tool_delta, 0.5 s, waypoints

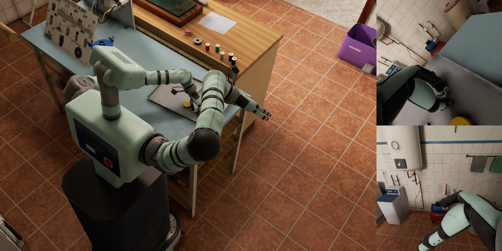R 260 959 837, 58 71 41, 59 -2 -81, 81, tips 13 -10 103, 18 89 104, 3 90 105. L 56 1422 1217, 0 100 0, -76 0 65, 23, tips 13 -21 104, 20 -57 106, 6 -57 105. Base. Camera 1438, 1 79 62, 100 -1 0

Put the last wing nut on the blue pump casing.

R500500500i500500500 L500500499500500500482t500492500i500512500m500510500 B500500500
